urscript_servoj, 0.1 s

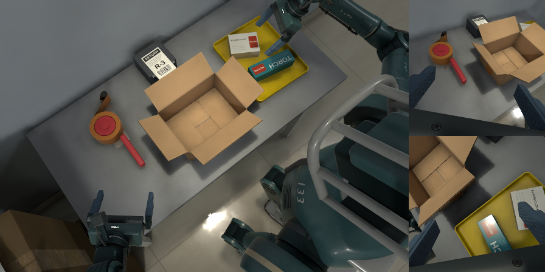R joints 15 63 0 104 -88 84 -29, 451 -357 972, 32 49 -81, 74 -67 -12, 110. L joints 11 54 17 120 -85 80 -27, 433 287 1075, 51 -66 -56, -81 -59 -4, 110. Torso joints 396. Base. Camera 204 263 1906, 20 -25 -95, -79 -61 -1
servoj([0.2566, 1.1063, 0.0042, 1.8142, -1.5414, 1.4632, -0.5105]) # right
rq_move(0) # right
servoj([0.1907, 0.9487, 0.3052, 2.0926, -1.4795, 1.4028, -0.4777]) # left
rq_move(0) # left
set_torso([0.396])
set_base([0.000, 0.000, 0.0000])

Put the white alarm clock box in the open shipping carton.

servoj([0.4249, 1.0368, -0.1744, 1.6435, -1.6992, 1.4837, -0.5932]) # right
servoj([0.1903, 0.9484, 0.3056, 2.0917, -1.4788, 1.4029, -0.4789]) # left
